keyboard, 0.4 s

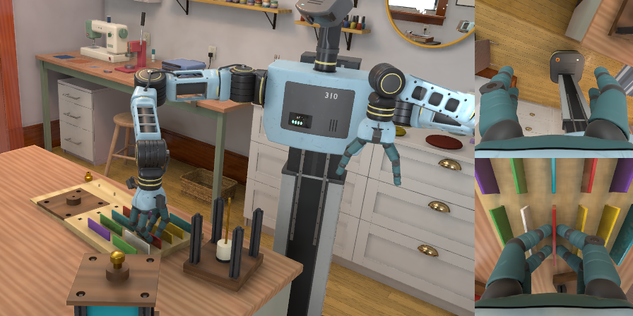R -174 667 1130, 0 100 -1, 68 1 73, 4, tips 19 -9 131, 19 11 131, -19 11 131, -19 -10 131. L 347 435 1089, 0 100 0, -96 0 29, 112, tips 19 66 131, 19 -66 131, -19 -66 131, -19 66 131. Base. Camera 712, 3 36 93, 100 -8 0

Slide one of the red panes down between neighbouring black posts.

R> r1 x4 thumb 0 16 -9 index 0 -23 -14 middle 0 -22 -13 ring 0 22 -13
